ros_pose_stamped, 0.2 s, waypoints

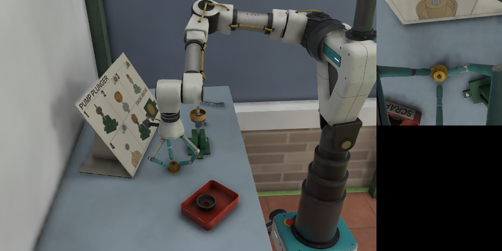R 576 19 823, 0 0 -100, -79 -61 0, 42, tips 0 -27 167, 23 14 167, -23 14 167. Camera 613 975 1625, -8 -83 -55, -99 11 -3
pose: {position: {x: 0.5761, y: 0.0193, z: 0.8235}, orientation: {x: 0.897, y: -0.443, z: -0.001, w: 0.000}}
gripper: {position: 0.0420}
thumb: {thumb_x: 0.0000, thumb_y: -0.0274, thumb_z: 0.1675}
index: {index_x: 0.0234, index_y: 0.0141, index_z: 0.1671}
middle: {middle_x: -0.0235, middle_y: 0.0141, middle_z: 0.1675}

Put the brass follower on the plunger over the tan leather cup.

pose: {position: {x: 0.5760, y: 0.0193, z: 0.8159}, orientation: {x: 0.896, y: -0.443, z: 0.000, w: 0.001}}
gripper: {position: 0.0424}
thumb: {thumb_x: 0.0000, thumb_y: -0.0275, thumb_z: 0.1682}
index: {index_x: 0.0239, index_y: 0.0137, index_z: 0.1675}
middle: {middle_x: -0.0233, middle_y: 0.0137, middle_z: 0.1681}
